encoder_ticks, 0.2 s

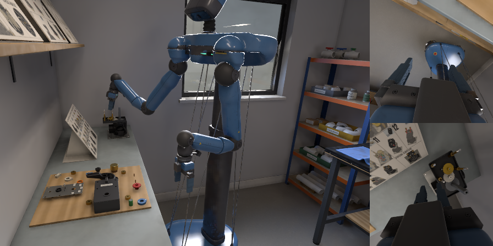R joints 59 31 98 0 -113 -27, 364 -684 1101, 14 -23 -96, -54 -83 12, 27. L joints 5 -20 131 0 -111 -5, 300 234 940, 0 0 -100, 0 -100 0, 94. Torso joints 774. Base. Camera 832 1054 1541, -52 -80 -30, -85 53 4
2719,2401,3161,2052,758,1744,27,2101,1819,3539,2046,787,1996,94,774,0,0,2048

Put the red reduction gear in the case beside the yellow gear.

2677,2317,3246,2052,759,1772,27,2102,1819,3539,2047,788,1996,94,774,0,0,2048
